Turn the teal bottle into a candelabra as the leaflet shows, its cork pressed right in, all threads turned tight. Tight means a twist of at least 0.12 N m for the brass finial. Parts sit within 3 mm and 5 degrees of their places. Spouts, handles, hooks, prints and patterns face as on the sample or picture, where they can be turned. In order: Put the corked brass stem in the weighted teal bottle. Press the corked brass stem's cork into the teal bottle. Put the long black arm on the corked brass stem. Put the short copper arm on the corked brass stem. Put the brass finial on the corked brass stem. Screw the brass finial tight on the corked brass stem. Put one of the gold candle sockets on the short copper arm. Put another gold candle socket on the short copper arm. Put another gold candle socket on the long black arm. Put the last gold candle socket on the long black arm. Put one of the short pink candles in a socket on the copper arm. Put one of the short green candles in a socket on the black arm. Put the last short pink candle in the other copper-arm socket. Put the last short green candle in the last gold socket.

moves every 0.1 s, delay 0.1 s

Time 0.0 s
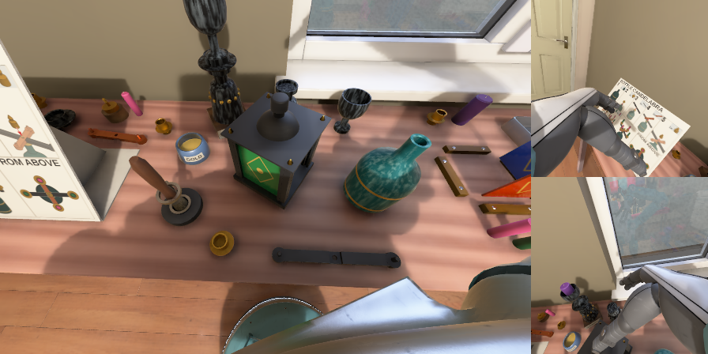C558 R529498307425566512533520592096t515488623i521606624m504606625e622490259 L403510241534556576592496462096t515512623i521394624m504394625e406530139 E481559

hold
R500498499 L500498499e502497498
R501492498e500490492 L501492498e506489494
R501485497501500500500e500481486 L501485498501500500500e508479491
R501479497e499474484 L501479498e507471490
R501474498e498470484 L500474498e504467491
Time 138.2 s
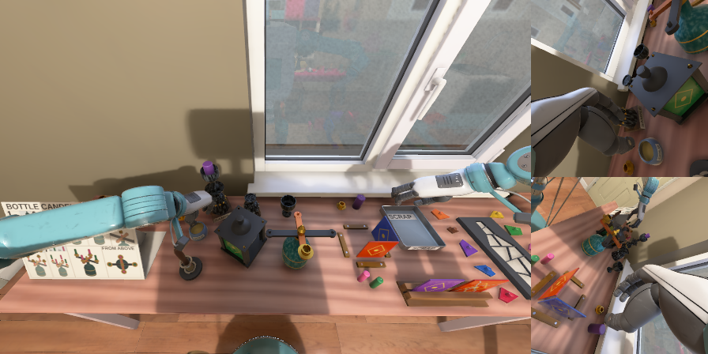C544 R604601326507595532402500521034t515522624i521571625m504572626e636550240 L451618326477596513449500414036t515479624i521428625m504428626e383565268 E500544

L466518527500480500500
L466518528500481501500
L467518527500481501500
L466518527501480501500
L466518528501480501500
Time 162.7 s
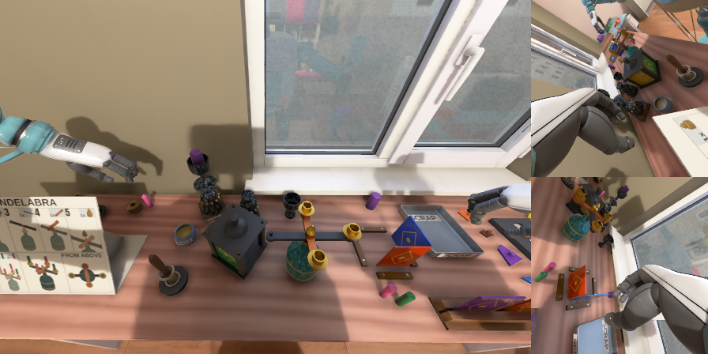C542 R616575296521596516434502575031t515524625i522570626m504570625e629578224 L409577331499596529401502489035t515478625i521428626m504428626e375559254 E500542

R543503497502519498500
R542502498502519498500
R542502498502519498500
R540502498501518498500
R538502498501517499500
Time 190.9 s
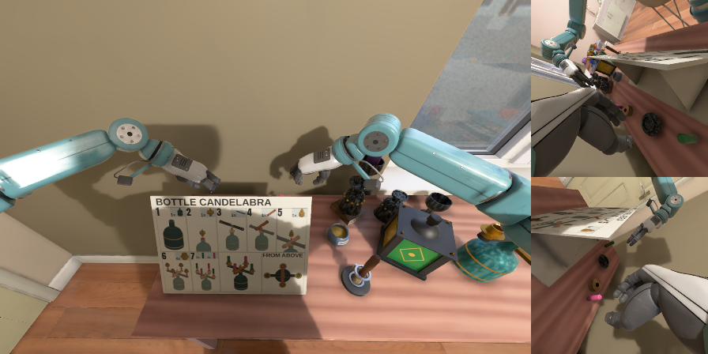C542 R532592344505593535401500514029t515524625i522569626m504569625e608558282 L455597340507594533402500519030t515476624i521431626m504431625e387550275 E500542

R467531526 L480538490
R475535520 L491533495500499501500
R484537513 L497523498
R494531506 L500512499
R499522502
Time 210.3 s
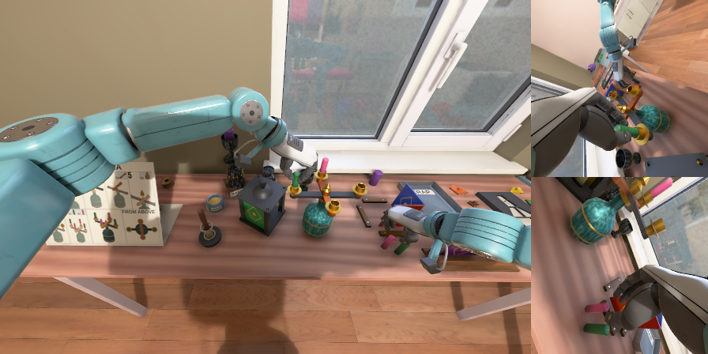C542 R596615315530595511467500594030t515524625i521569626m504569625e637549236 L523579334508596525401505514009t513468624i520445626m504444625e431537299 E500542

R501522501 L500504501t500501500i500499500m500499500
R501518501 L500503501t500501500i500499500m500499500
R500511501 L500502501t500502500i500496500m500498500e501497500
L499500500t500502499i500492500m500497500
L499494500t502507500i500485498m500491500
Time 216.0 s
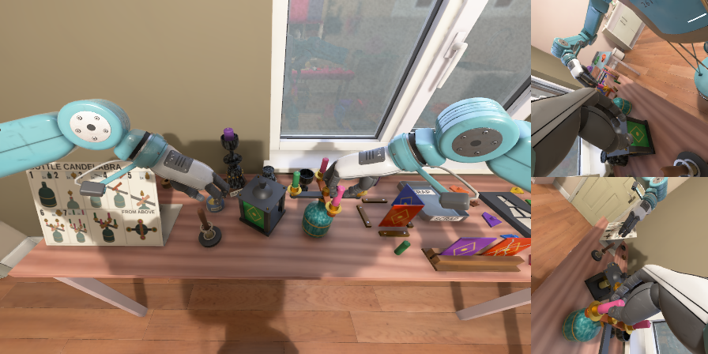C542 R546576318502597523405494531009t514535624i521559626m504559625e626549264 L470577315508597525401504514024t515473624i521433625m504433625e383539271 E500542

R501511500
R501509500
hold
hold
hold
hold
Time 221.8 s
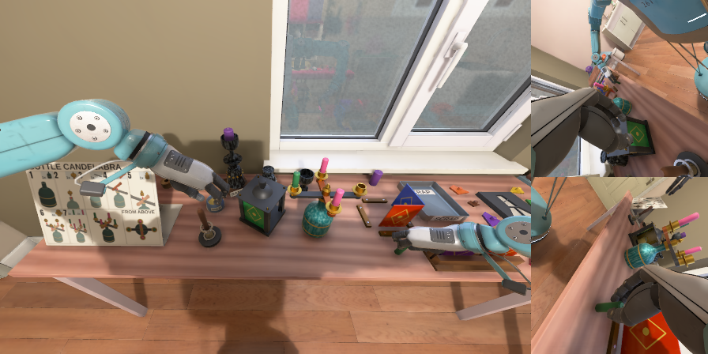C542 R605625310511594531406501533012t515532625i521558627m504559626e638545229 L470577315508597525401504514024t515473624i521433625m504433625e383539271 E500542

R500482500t501511498i499492498m500499499
R497470502t501517496i499489497m500498498
R492462506m500497498
R483459511i499489496m500496498
R476458515t502514496
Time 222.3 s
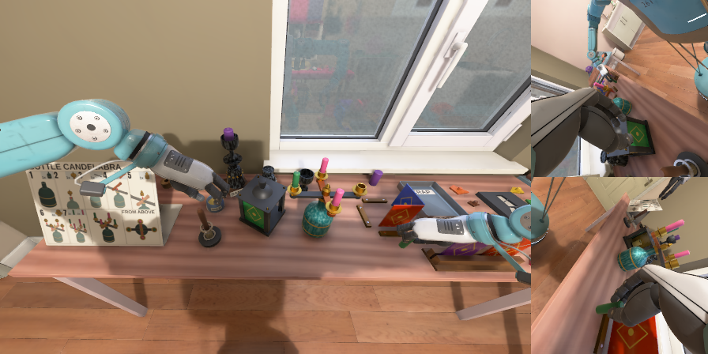C542 R603614311511594531406501533009t514533624i521556626m504559626e638542227 L470577315508597525401504514024t515473624i521433625m504433625e383539271 E500542

R472458518i499488496m500495498
R471459519
R471460519t503515496e497507526
R471459519t503516495e495504529
R471459519
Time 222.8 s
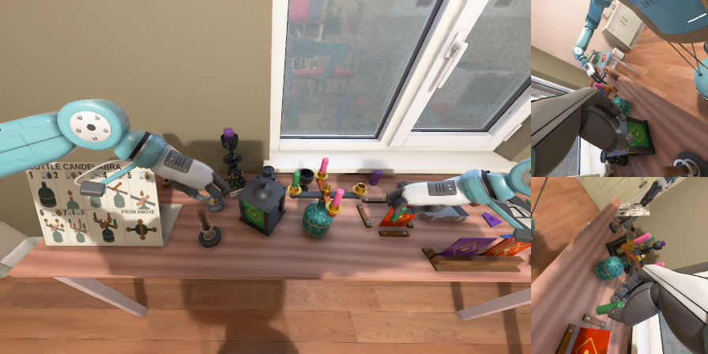C542 R589592320511595530406501533009t514533624i522556626m504558625e637545235 L470577315508597525401504514024t515473624i521433625m504433625e383539271 E500542

R471460519i499488495
R471459519
R472462519t503517495i498487495m500495498
R474476517t503517494
R477492515
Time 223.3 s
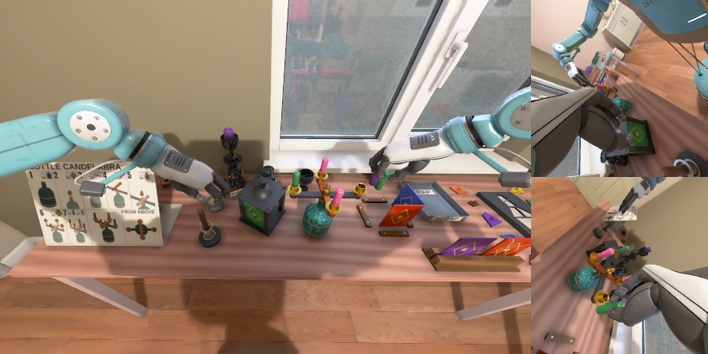C542 R574571330511595530406501533008t514533625i522555626m504558625e631545254 L470577315508597525401504514024t515473624i521433625m504433625e383539271 E500542

R486506509
R495513503t503517494i500486494
R500511500t503518494m501494497
hold
R500501500
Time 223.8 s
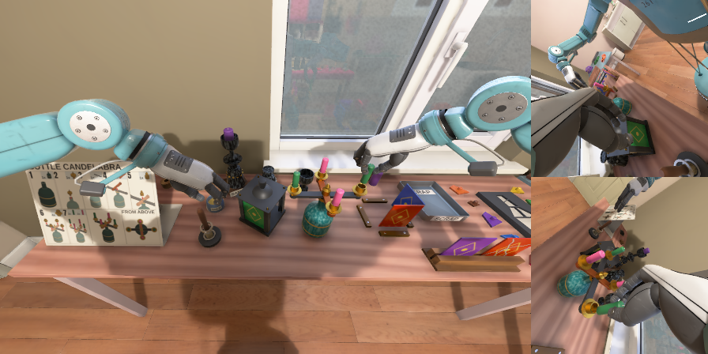C542 R568572334511595531406501533008t514533624i522555626m504558625e628547261 L470577315508597525401504514024t515473624i521433625m504433625e383539271 E500542

hold
hold
R500499499497500502500
R500498499495500504500
R501498499495500505500
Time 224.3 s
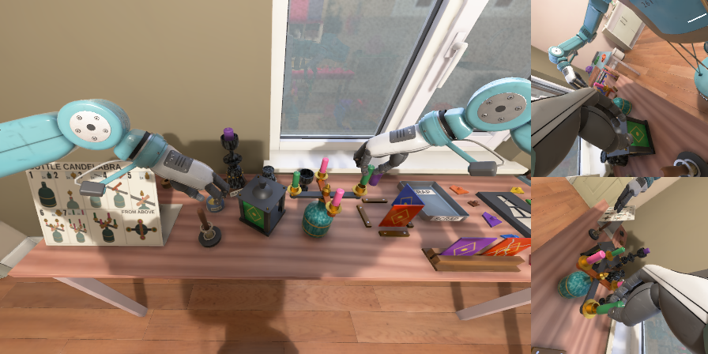C542 R568572334510596528406500533008t514533624i522555626m504558625e628547261 L470577315508597525401504514024t515473624i521433625m504433625e383539271 E500542

R500498499495500505500
hold
hold
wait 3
R501502501
R501504501499500500500
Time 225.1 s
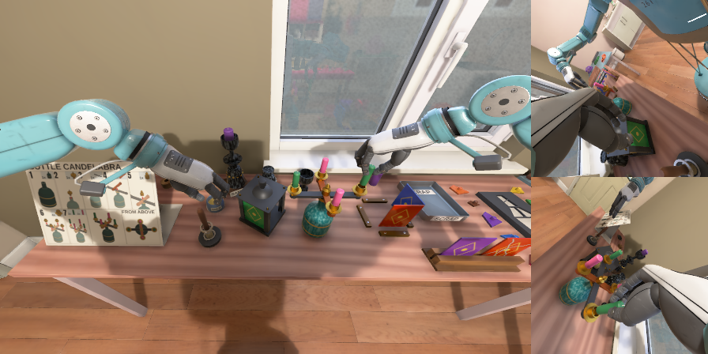C542 R568572333504597523406497533008t514533624i522555626m504558625e628547261 L470577315508597525401504514024t515473624i521433625m504433625e383539271 E500542

R501505500t504518493i497486494
R500505500
R500506500
R500508500
R500510500
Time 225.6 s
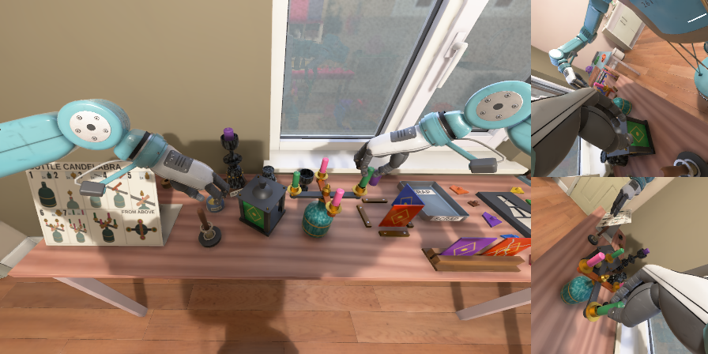C542 R568574333504597522406497533009t514533624i520555626m504558625e628548261 L470577315508597525401504514024t515473624i521433625m504433625e383539271 E500542

R501512500t504519494m500496498
R501513500
R501513500
R501512500
R501510501
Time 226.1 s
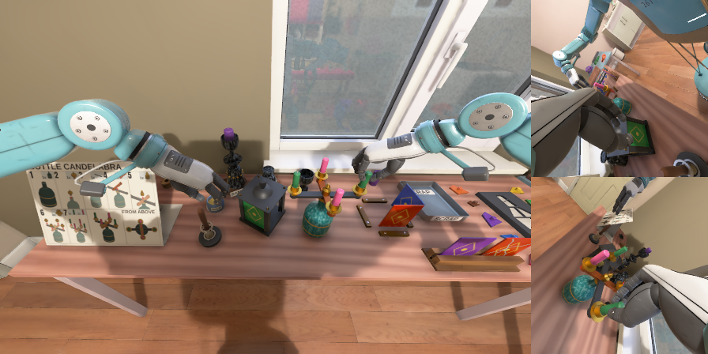C542 R568578333504597523406496533008t514533624i519555626m504557625e628549260 L470577315508597525401504514024t515473624i521433625m504433625e383539271 E500542

hold
R501508500
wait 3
R501506501t502510498i500493498m500498500
R501505501t501500500i500499500m500499500
R501503500t500499500i500501500m500501500
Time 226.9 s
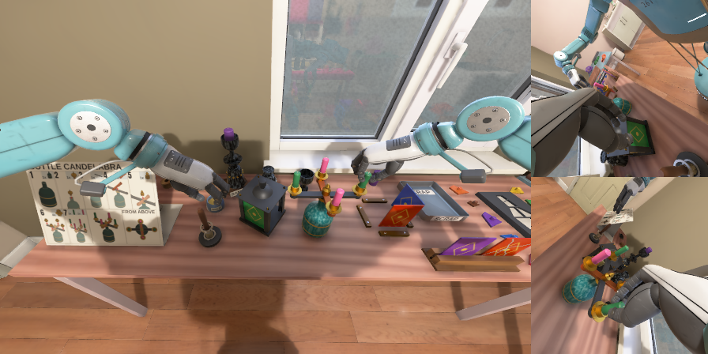C542 R568579333504597523406496533009t514532624i519555626m503558625e628549260 L470577315508597525401504514024t515473624i521433625m504433625e383539271 E500542

R501502500t500498500i500501500m500502500
R501501500t500498500i500502500m500503500
R501499500t500498500i500503500m500503500
R500491500t501494500i500511499m500508500
R500481501t501497500i501510499m501506500e499491503
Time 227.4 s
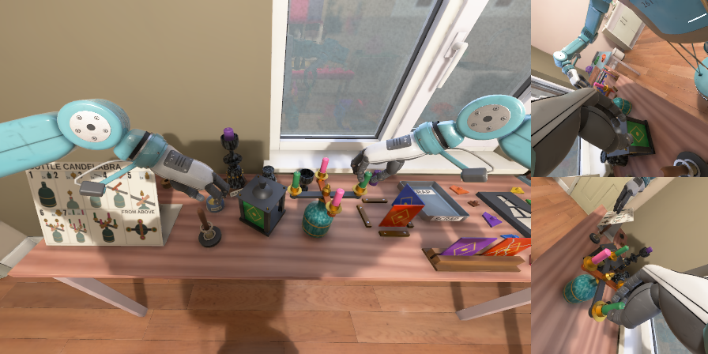C542 R568578333505597522406497533015t513530624i520558626m503561625e628549260 L470577315508597525401504514024t515473624i521433625m504433625e383539271 E500542

R501473500500503500500i501507499
R504469499501506499500t501501500i501502500
R514465495501510498500
R527462492501513498500
R537464489501515498500
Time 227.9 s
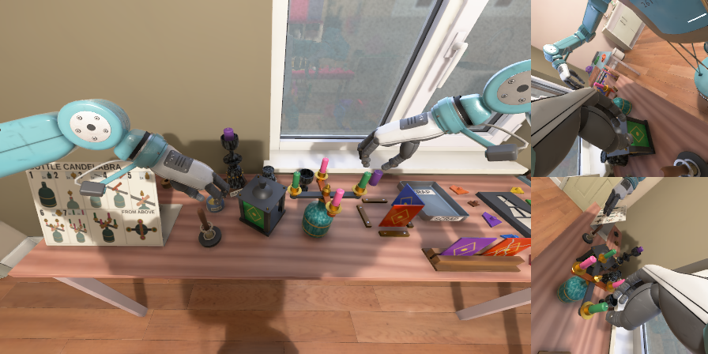C542 R571565332508597522409498540025t515527624i521567625m504567625e628544260 L470577315508597525401504514024t515473624i521433625m504433625e383539271 E500542

R542467487501515498500
R544469486501515498500
R545469487501515498500
R545470487501516498500
R545470487501515498500
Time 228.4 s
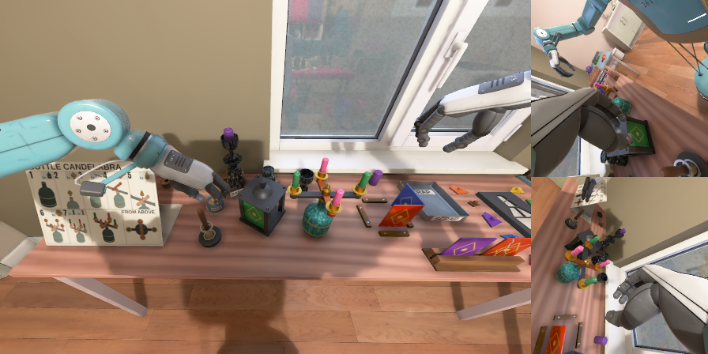C542 R593547326516596521423499563024t515527624i521567625m504567625e633538250 L470577315508597525401504514024t515473624i521433625m504433625e383539271 E500542

R545469487501515498500
R544470487501515497500
R542471488501515497500
R538473489501513498500
R529479491501510499500e499493498
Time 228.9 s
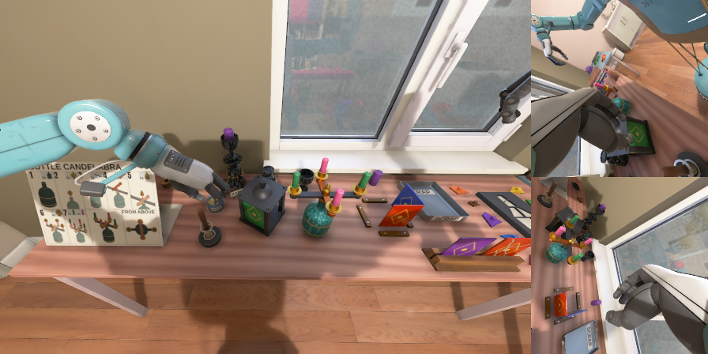C542 R616531319525595517443500582024t515527624i521567625m504567625e635535245 L470577315508597525401504514024t515473624i521433625m504433625e383539271 E500542

R520487494500507499500e499494498
R511494497
R503498500500501499500
hold
hold
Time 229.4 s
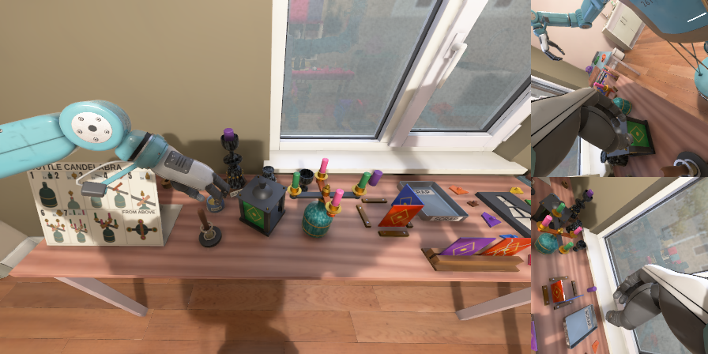C542 R626525316528595515452500588024t515527624i521567625m504567625e634533245 L470578315508597525401504514024t515473624i521433625m504433625e383539271 E500542

hold
hold
hold
hold
hold
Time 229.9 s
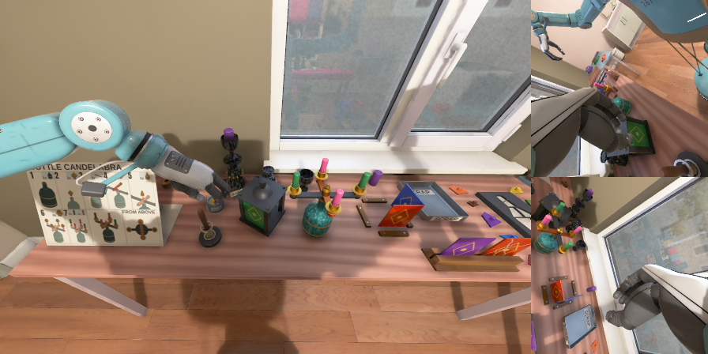C542 R626525316528595515452500588024t515527624i521567625m504567625e634533245 L470578315508597525401504514024t515473624i521433625m504433625e383539271 E500542

hold
hold
hold
hold
hold
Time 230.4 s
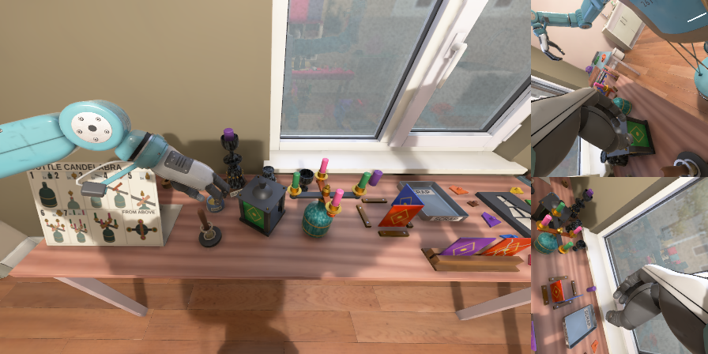C542 R626525316528595515452500588024t515527624i521567625m504567625e634533245 L470578315508597525401504514024t515473624i521433625m504433625e383539271 E500542

done
